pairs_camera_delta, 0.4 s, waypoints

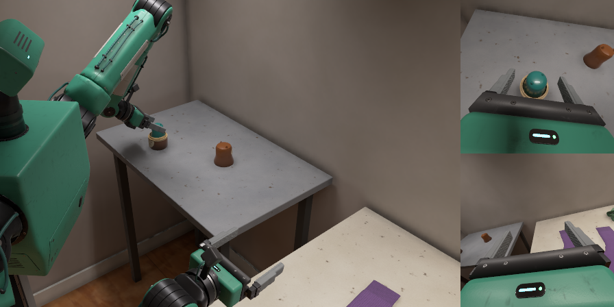R 46 189 888, 70 -31 65, 70 47 -54, 110. L -272 -107 1690, 69 29 67, 52 44 -73, 90. Base. Camera 1709, 1 -85 -52

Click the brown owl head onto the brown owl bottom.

R: position x=+0 y=+1 z=-1 rotation rx=+0.1 ry=+0.0 rz=+0.0 | L: position x=+36 y=-30 z=-34 rotation rx=-0.1 ry=+6.8 rz=+4.3 | base forward=+0 left=+0 turn_left=+0.0
